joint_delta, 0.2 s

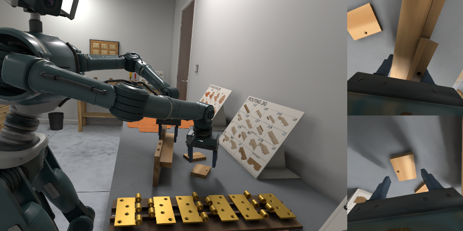R joints 77 16 -90 54 -93 66 -22, 619 -81 49, 15 21 -97, -86 51 -2, 80. L joints 98 25 -120 83 -79 64 134, 514 135 62, 1 0 -100, -98 18 -1, 58. Torso joints 413. Base. Camera 359 -864 401, 17 96 -22, 99 -16 7

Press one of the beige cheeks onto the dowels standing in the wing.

R499498500496501500498500 L499500499501497496503460 B500500500
